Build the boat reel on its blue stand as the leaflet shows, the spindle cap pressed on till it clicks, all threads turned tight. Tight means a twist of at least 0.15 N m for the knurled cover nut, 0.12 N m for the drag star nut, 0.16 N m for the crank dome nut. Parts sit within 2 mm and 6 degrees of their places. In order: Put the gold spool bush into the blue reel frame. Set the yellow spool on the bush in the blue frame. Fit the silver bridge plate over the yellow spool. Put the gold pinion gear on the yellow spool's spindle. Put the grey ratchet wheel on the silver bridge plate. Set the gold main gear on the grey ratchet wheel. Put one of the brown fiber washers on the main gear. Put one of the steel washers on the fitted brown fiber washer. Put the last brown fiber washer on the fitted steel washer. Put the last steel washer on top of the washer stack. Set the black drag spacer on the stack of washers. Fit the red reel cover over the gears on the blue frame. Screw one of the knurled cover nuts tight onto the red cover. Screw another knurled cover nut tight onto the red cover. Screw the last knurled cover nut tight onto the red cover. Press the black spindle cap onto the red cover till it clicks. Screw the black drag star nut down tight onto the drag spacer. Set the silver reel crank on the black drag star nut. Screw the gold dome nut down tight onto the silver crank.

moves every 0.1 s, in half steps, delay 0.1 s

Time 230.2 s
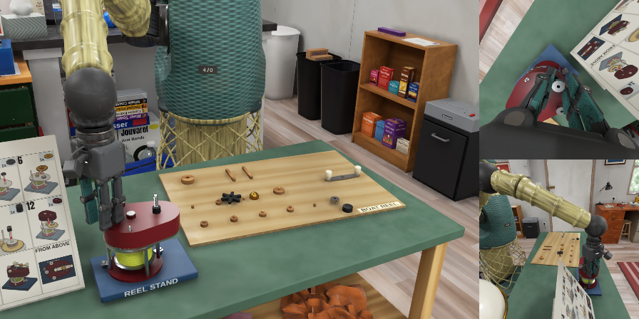C525 R439621445500600500409500542024e411517553

R503496501500390500500e458520496
R500500500500390500500
R500502500500388500500
R501500502500388500500
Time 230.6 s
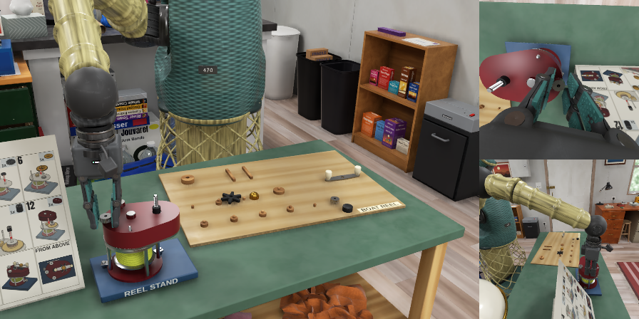C525 R439621445499600499404499472024e404520553

R503498501500390500500e465522497
R500498500500390500500
R500502500500390500500
R503500501500390500500
